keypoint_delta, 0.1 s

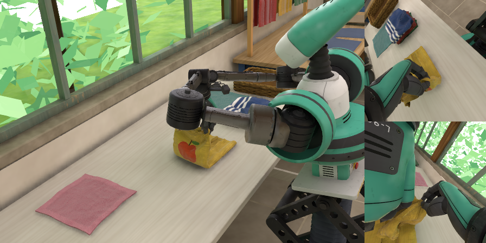R -60 719 1424, -25 92 -30, -86 -36 -36, 0, tips 17 46 121, 21 60 126, 3 56 125, -12 51 122, -27 54 109. L 42 719 1342, -25 92 -31, -51 -40 -76, 0, tips 16 -42 122, 22 -57 126, 4 -56 125, -13 -51 121, -27 -52 110. Base. Camera 880, -3 45 89, 100 7 0

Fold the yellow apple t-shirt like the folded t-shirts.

R525510534491494488492491487t502519490i499482493m501493496r500500500l500501500 L526509534491492488491494487t502477489i498518492m501506497r500500501l500500500
